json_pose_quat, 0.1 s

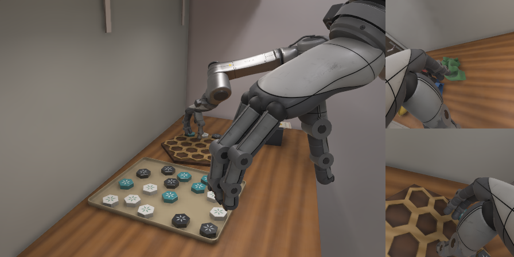R 413 -814 61, 0 -1 -100, 31 -95 1, 49, tips 13 18 135, 26 83 136, 7 84 136, -10 43 71. L 613 5 351, 0 0 -100, -100 0 0, 104, tips 9 10 133, 25 -112 135, 6 -113 135, -11 -113 131. Base. Camera 793 254 514, -31 -88 -36, -95 32 4
{"right": {"position": [0.413, -0.814, 0.061], "rotation": [0.006, 0.988, 0.157, -0.001], "gripper": 0.049, "thumb": [0.013, 0.018, 0.135], "index": [0.026, 0.083, 0.136], "middle": [0.007, 0.084, 0.136], "ring": [-0.010, 0.043, 0.071]}, "left": {"position": [0.613, 0.005, 0.351], "rotation": [0.000, 0.707, -0.707, -0.002], "gripper": 0.104, "thumb": [0.009, 0.010, 0.133], "index": [0.025, -0.112, 0.135], "middle": [0.006, -0.113, 0.135], "ring": [-0.011, -0.113, 0.131]}, "base": [0.000, 0.000, 0.000]}

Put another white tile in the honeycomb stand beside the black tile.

{"right": {"position": [0.422, -0.757, 0.060], "rotation": [0.000, 0.975, 0.222, 0.001], "thumb": [0.014, 0.018, 0.135]}}
